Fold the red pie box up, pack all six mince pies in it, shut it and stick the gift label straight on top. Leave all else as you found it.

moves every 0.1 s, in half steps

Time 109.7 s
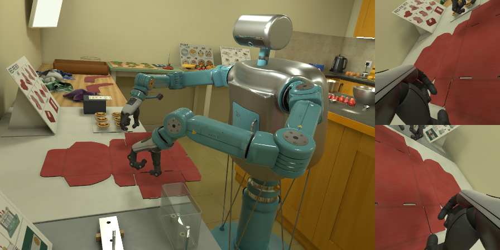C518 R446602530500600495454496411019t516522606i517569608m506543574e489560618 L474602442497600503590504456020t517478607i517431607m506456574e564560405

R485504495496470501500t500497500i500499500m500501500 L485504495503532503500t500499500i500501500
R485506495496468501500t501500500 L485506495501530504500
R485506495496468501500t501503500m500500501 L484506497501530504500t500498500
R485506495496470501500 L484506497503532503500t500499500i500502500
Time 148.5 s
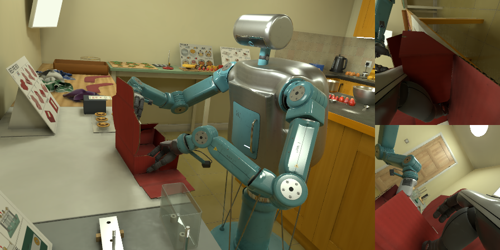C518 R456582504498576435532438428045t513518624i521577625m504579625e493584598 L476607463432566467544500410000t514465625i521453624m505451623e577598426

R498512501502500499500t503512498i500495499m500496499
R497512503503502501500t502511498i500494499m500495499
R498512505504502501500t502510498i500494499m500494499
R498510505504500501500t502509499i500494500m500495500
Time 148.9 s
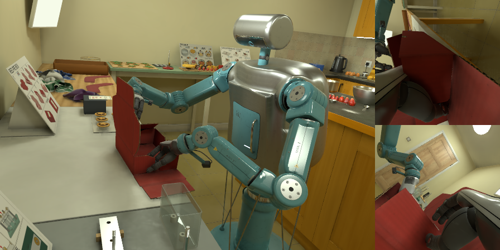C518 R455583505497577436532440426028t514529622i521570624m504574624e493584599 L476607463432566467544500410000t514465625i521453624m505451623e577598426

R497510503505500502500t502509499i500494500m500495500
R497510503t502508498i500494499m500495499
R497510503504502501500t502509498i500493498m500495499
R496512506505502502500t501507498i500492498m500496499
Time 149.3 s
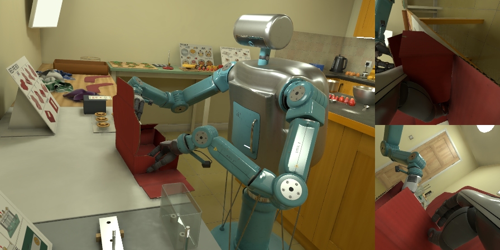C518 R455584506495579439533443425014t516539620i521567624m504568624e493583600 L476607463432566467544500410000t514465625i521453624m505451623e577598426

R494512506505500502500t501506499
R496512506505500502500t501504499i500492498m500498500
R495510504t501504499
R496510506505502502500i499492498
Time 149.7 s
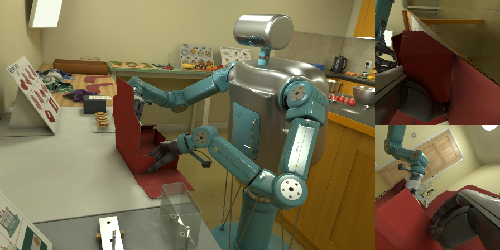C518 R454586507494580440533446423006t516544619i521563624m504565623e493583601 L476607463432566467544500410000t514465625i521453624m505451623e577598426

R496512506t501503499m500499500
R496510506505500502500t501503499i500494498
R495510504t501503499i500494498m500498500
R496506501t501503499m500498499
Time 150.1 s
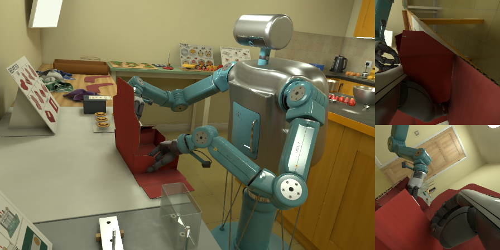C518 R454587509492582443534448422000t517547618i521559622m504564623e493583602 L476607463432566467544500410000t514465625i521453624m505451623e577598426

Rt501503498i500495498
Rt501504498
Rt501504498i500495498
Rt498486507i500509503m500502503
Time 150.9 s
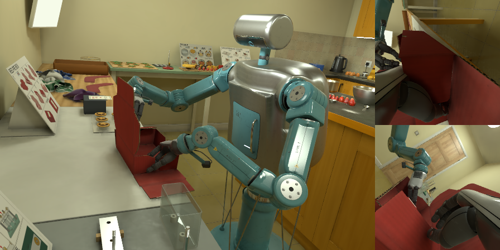C518 R454587509492582443534448422013t515537623i521567625m504563625e493583602 L476607463432566467544500410000t514465625i521453624m505451623e577598426

Rt503523490i500482495m500493497
R497500499499500498500t503522490i500484494
R494490500492500495500t501503498i500497498m500500499e499498503
R491480503486500490500t500486504i500505501m500506502
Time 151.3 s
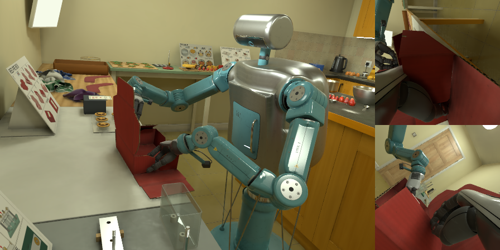C518 R454585509494580440533444423000t516549619i521558623m504558623e493582602 L476607463432566467544500410000t514465625i521453624m505451623e577598426

R489478504483500489500t499472506i500514503m500514503
R491478505483500489500t499480505i500508503m500507502
R488478509483502489500t499483503i500512502m500509501
R488478513483502487500t500494501i500502500m500501500
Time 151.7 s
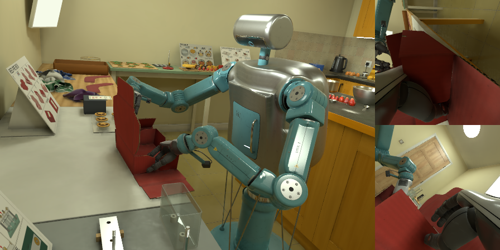C518 R452580511500572430527433431029t515525625i521570626m504569625e494584602 L476607463432566467544500410000t514465625i521453624m505451623e577598426

R485478516483502487500t500490500i500506500m500506500
R482480519483502489500t501496500i500500499m500501500
R477484525481502490500t501491499i500505500m500506500
R473496531481500490500t501490500i500509500m500510500
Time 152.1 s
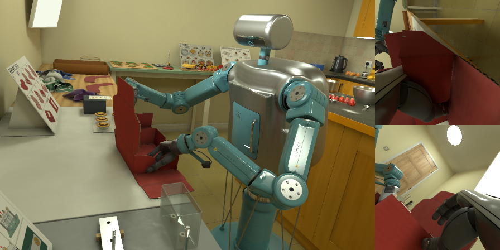C518 R448575516504562421520422440041t515517624i521573625m504573625e495585602 L476607463432566467544501410000t514465625i521453624m505451623e577598426

R469518537486500490500t500487500i500515500m500515500
R470530534491500493500t500485500i500518500m500518500
R482522519t500483500i500518500m500518500
R493508505t500482499i500518499m500518500
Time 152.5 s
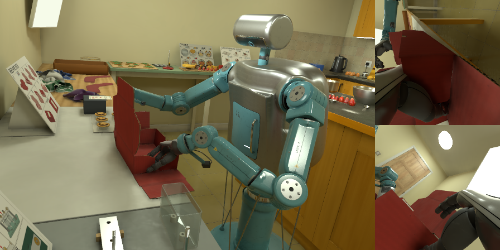C518 R444578521507556418517418445081t515499625i521595626m504595626e495586601 L476607463432566467544500410000t514465625i521453624m505451623e577598426

R497502499500500500500
hold
hold
R495504504t500504501i500497501m500499500
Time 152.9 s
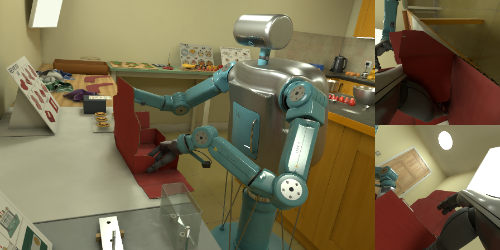C518 R444578521507556418517418445096t515489623i521604625m504604626e495586601 L476607463432566467544501410000t514465625i521453624m505451623e577598426

R493508509t500510501i500490501m500493500
R490508514t500514501i500486501m500489500
R490508514t500512500i500488500m500489500
R490508512t500510500i500490500m500488500
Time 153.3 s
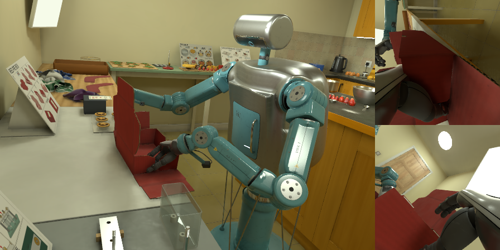C518 R443580525507556418517418445073t515504625i521590626m504593625e495586602 L476607463432566467544500410000t514465625i521453624m505451623e577598426

R491510512t500510500i500490500m500488500
R492510513t500511500i500490500m500488500
R490508514500502500500t500505500i500499500m500500499
R490508514t501518498i499491499m500496499
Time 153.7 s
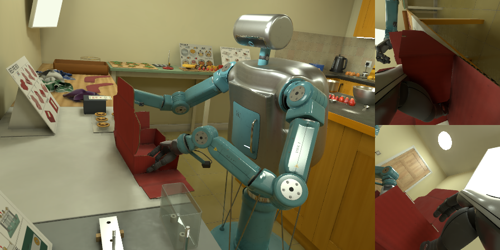C518 R441581528506556417517418445054t515513625i521581626m504583625e495586603 L476607463432566467544501410000t514465625i521453624m505451623e577598426

R491508512t500501500i500498500m500497500
R491510512t500506499i500493499m500495500
R490508512t499494500i500502500
R490508514m500499500
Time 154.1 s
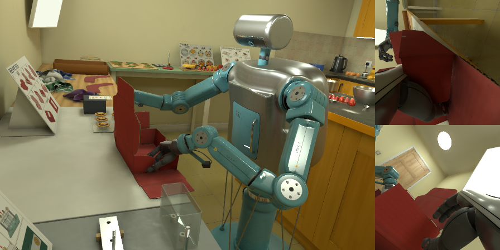C518 R440582530506556417517418445043t515519624i521576625m504579625e495585603 L476607463432566467544501410000t514465625i521453624m505451623e577598426

R492508513
R491508512
R490508512
R490508514
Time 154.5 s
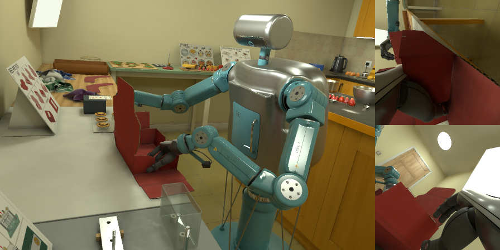C518 R438584534506556417517418445048t515516624i521578625m504578625e495584603 L476607463432566467544501410000t514465625i521453624m505451623e577598426

R491512512
R496532501
R501550491e505510496
R507544478
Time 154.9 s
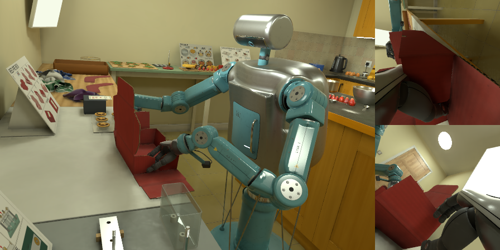C518 R438591534506556417517418445048t515515624i521578625m504578625e495585603 L476607463432566467544501410000t514465625i521453624m505451623e577598426

R512524468
R516504462
R515492460501500502500
R517488460501500504500
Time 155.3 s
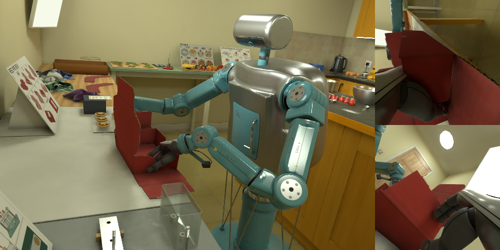C518 R441591527506556417518418445048t515515624i521578625m504578625e497588601 L476607463432566467544500410000t514465625i521453624m505451623e577598425

R518492457502500506500
R520496456506500511500i501500500
R518498455511502513500t500499500i501501500m500501500
R517500458518502515500
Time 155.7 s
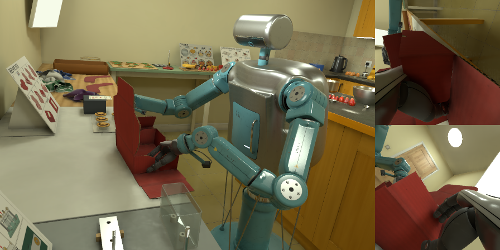C518 R446590517500562421524423440049t515515624i521578625m504579625e498590601 L476607463432566467544501410000t514465625i521453624m505451623e577598425

R517504460523500517500
R513506465526498520500
R510506469527498522500e483476506
R509508471527498522500
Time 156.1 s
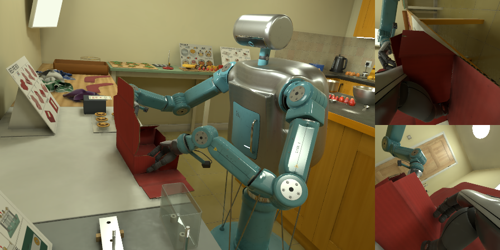C518 R449591511490575434535441427050t515515624i522579625m504579625e496587601 L476607463432566467544500410000t514465625i521453624m505451623e577598425

R508508474526498520500
R505506483517500513500
hold
Ri499501500
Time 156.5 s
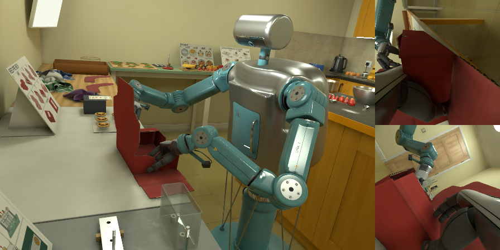C518 R450592509484580442539451422050t515515624i521579625m504579625e493584601 L476607463432566467544500410000t514465625i521453624m505451623e577598426

hold
hold
hold
R497504497
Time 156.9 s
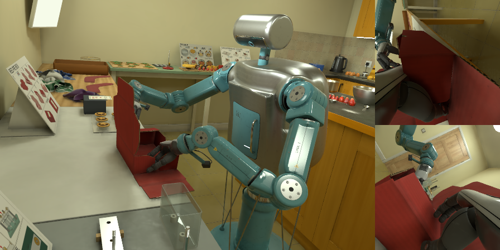C518 R450592509484580442539451422050t515515624i521580625m504579625e493584601 L476607463432566467544500410000t514465625i521453624m505451623e577598426

R498504494
hold
R499504496i501499500
hold
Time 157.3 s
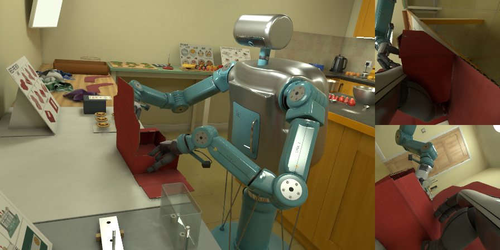C518 R450592509484580442539451422050t515515624i521580625m504579625e493584601 L476607463432566467544500410000t514465625i521453624m505451623e577598426

hold
hold
R501510497508502510500t500501500
R502516499515506522500t501508500i500495500m500498500
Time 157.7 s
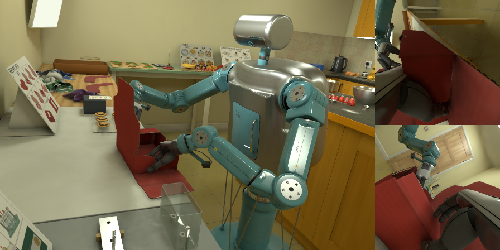C518 R450593508480581445541456420050t515515624i521580625m504579625e494584601 L476607463432566467544500410000t514465625i521453624m505451623e577598426

R502518499519508529500t502521497i500487499m500493499
R501516497521506529500t503535490i499477495m500488497
R502516493523504528500t504535488i499476494m500488497
R505518490524504525500t503525492i500486496m500494498 Lt502482495i499505498
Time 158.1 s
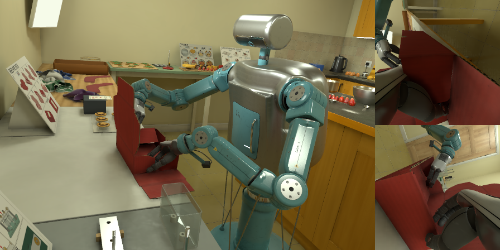C518 R449596510459582459544478413021t514530622i520565623m504567622e493582605 L476607463432566467544500410000t514465625i521453623m505451623e577598425

R506522487527502522500t503519494i500491498m500495500 Lt501494499i500502500m500501500
R506526487530500519500t502510498i500497500m500499501 L499530498500502500500t500501500i500499500m500499500
R505534485533498516500t501503499i500500501m500501500 L495528498502500495500i501498500m500498500
R503542486536498512500t501501500i500501500m500501499 L492526495505496490500t501500499i501496500m500497500
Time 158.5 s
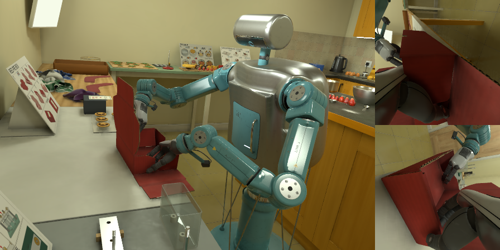C518 R450600509447582477544504410022t513528623i520564623m504566623e491579602 L476607463434568468544501410002t513470626i520455622m505450623e576597426

R500544489538500510500m500500499 L490522491505492485500t501500499i501494501m500496500
R497540492537502508500t502504499m500499500 L490520489507492483500t501502499i501487502m500493501
R498526494525500504500i500499500 L488518490508492482500t502507499i501477504m500486502
Rt502498501i501507502m500503503 L485516488507490485500t502508499i501472504m500487502
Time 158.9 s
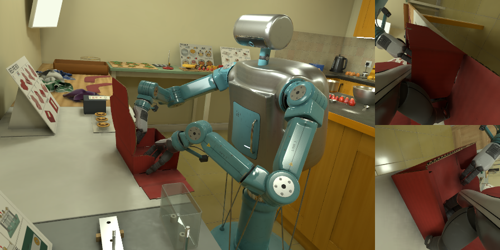C518 R449605509442582494543524413026t514525623i520565623m504566622e488577595 L475608462443576468549501413013t514473625i521450620m505440624e572596427

Rt501498501m500500503 L489514493505494490500t502506499i500469505m499490501
R496508499501500497500i501506502 Li500470505m499495501
Rm500497501 Lt501500500i501473504
R496504501501500497500m500495500 Lt500497500i501477503
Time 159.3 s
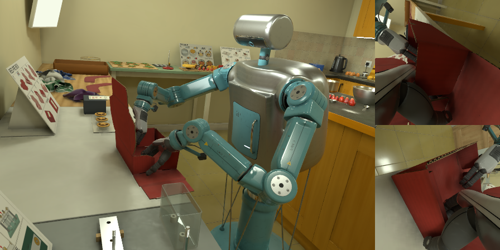C518 R449606509443582495543524413031t515523624i521571625m504566625e487577594 L474607462445578469551501414031t516477624i519430623m504433625e570596427

R494504502m500499500 Li501482503
R494504502502502499500t501508499i500497499m500498499
R494504502504502499500t501510499i500496500 Li502489503
Rt501510498i500495499 Li503493502
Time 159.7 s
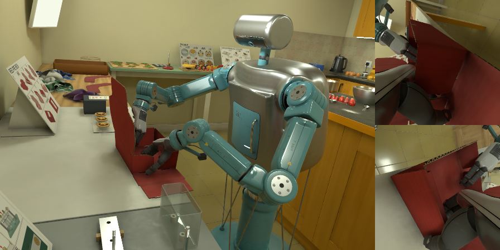C518 R449606509444583496543525413028t515525624i521569625m504565625e487576594 L474607462445578469551502414031t516474624i518424626m504433625e570596427

R496502499t501510498i500495499m500497499 Li504494502
R496502499501500497500t501510498i500494499m500496499 L497520499i504496502
Rt501511498i500494499m500496499 Li504497501
R497502499502500499500t501511498i500494499 Li504498501
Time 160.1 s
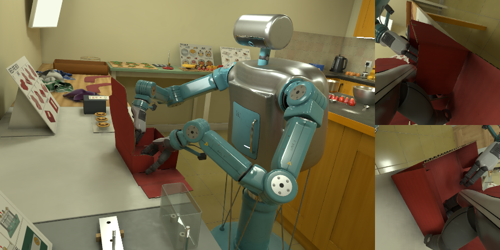C518 R448606510445583497543525414024t515527624i521567625m504563625e487576594 L474607462444577470551503414030t516474624i519426627m504433625e570596427

Rt501513497i500493498m500495498 Li504499500
Rt500514496i500492498 Li505500500
R497502499t500515496m501494498 Li505501500
Rt501516496i500492498 Li505502500
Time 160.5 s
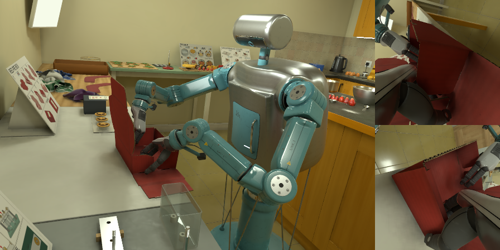C518 R448606510445583497543526414021t515528624i521565624m504562624e487576594 L473607462444577470551503414029t516474624i521427626m504433625e570596427

Rt501517496i499492498 Li504503500
Rt501518495i499491498m500494498 Li504504500
Rt500519494m500494498 Li503505500
Rt501520494i500491498m500493498 Li503506499
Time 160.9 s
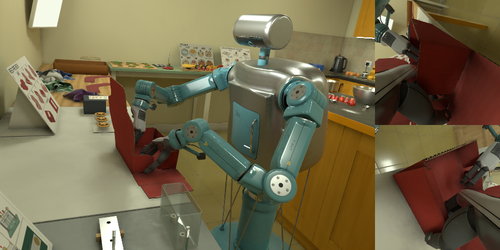C518 R448606510445583497543526414017t515530623i520563624m504560624e487576594 L473607462444577470551503414029t516474624i522429626m504433625e570596427

Rt501521493i500491497 Li503506499
Rt501521493i500490497m500493498 Li502506499
Rt502521492i500489496m500492497 Li502505499
Rt502521492i500489496m500492497 Lt499501501
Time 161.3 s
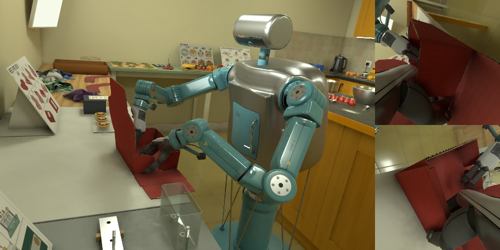C518 R448606510445583497543526414006t515536622i521558623m504556624e487576594 L473607462444577470551503414026t516474624i522434625m504433625e570596427

Rt502521492i499489496m500492497 Lt500497499i500504499m500502499
Rt502519493i499491497m500493498 Lt500491498i499505499m500503499
Rt502521492i499490497m501492497 Lt501489497i499506499m500505499
Rt503522491i500489496 Li500505499
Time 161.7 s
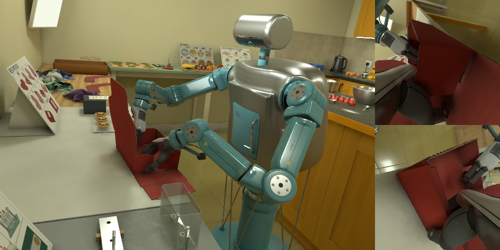C518 R448606510445583497543526414005t515537622i520557623m504556624e487576594 L473607463445578470551503414016t516467622i520435624m504437624e570596427

Rt503524490i500487495m501490496 Lt500496500
Rt503525489i500486495 Lt500501501i501503500
Rt503527488i499486494m500489495 Lt499503501i501502500
R499504498499500498500 Lt500505501i501500501m500497501
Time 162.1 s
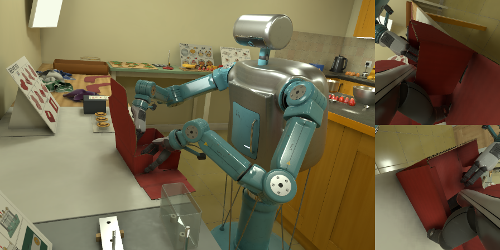C518 R448606510445583497543526414005t515537623i521557624m504555624e487576594 L473607463445578470551502414015t516467623i520436624m504438624e570596427

R498504501495500491500t503529487i499485494m500489495 L502524493i501499501m500496501
R498502501488502483500t504530486i499485493 L502528493t500504501m500496501
R498504501485502478500t504530485i499484493m501488494 L500530494
R498504501483500476500 L500534494i502498501
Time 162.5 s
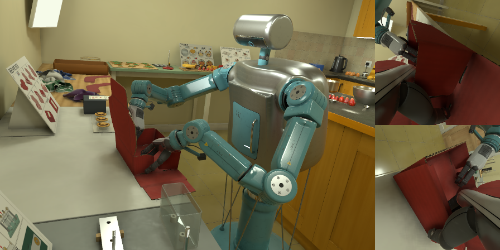C518 R448606510455589490545513412004t514537623i519556624m504556625e487576595 L473607463444577470550503414021t515471624i519436624m504434625e570596427

R497504499483500476500t505531484i500483492m502487493 Li502500501m500503500
R498506501485500478500t506532484i501483492m501486493 L501534491
R497508503490500484500t506533483i501482491
R496508506
